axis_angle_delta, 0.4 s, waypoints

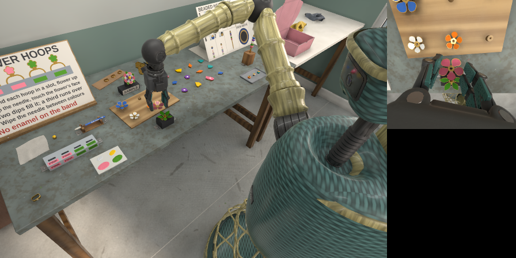R 607 -312 83, 0 -1 -100, -83 -56 1, 51. Base. Camera 391 396 706, 5 -69 -72, -99 -15 7

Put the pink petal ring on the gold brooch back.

position: -3.7 2.9 -0.4; rotation: -0.04 -0.04 -1.00 0.5; gripper: 4.9
base: 0.0 0.0 0.1
